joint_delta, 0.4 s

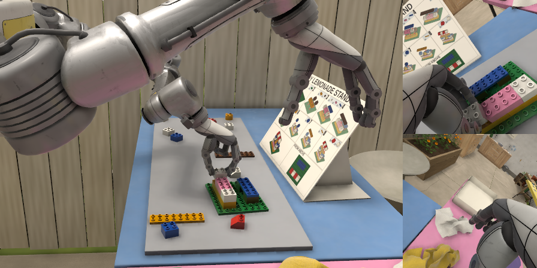R joints 62 73 -31 82 -107 81 -161, 689 -400 351, 0 0 -100, 100 0 0, 104, tips 9 -10 133, 25 112 135, 7 113 135, -11 113 131. L joints 65 33 -83 116 30 -92 104, 591 10 71, 0 0 -100, -99 -11 0, 26, tips 15 -30 134, 26 -71 135, 7 -72 135, -11 -47 60. Torso joints 697. Base. Camera 447 -998 538, 9 94 -34, 100 -8 2

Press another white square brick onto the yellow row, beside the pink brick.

L498503500503497502500485t501468488i498516495m499515494r500501500
